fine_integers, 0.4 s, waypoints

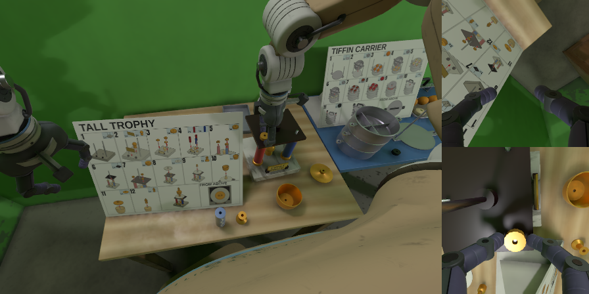R 346 -321 180, 2 -8 -100, -93 37 -5, 25, tips 0 -21 145, 0 21 146. L 394 139 270, 19 10 -98, -50 87 -1, 45, tips 0 31 146, 0 -30 146. Base. Camera 85 -36 624, 52 -28 -81, -48 -88 0
34556,-32135,17963,17411,-25751,1262,2481,0,-2076,14512,0,2066,14590,39447,13931,27027,-7619,28336,725,4500,0,3128,14639,0,-3032,14650,0,0,0

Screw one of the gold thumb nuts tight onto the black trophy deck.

34556,-32116,18010,17368,-25780,1263,529,0,-768,14101,0,149,13912,39438,13914,27030,-7704,28382,795,4531,0,3129,14643,0,-3063,14655,-3,-1,-2
